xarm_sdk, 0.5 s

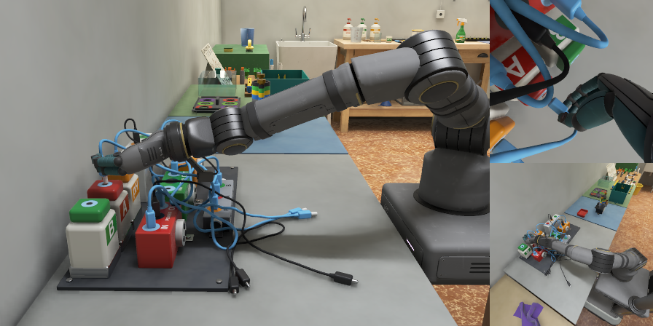R 712 137 164, 84 -51 -18, 51 86 -6, 7, tips 13 29 104, 17 50 105, 3 46 104. Base. Camera 476 863 415, 0 -94 -33, -100 0 0
arm.set_servo_cartesian([711.8, 137.5, 163.9, -160.4, 79.1, 168.5])
arm.set_gripper_position(74)
arm.move_thumb(12.8, 28.9, 104.2)
arm.move_index(17.2, 50.4, 105.3)
arm.move_middle(3.4, 46.5, 104.4)
base.move(0.0, 0.0, 0.0)

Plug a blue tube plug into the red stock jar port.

arm.set_servo_cartesian([709.2, 137.4, 155.5, -164.5, 79.6, 164.5])
arm.set_gripper_position(0)
arm.move_thumb(14.0, 44.3, 98.6)
arm.move_index(16.9, 39.5, 101.4)
arm.move_middle(3.8, 43.0, 103.1)
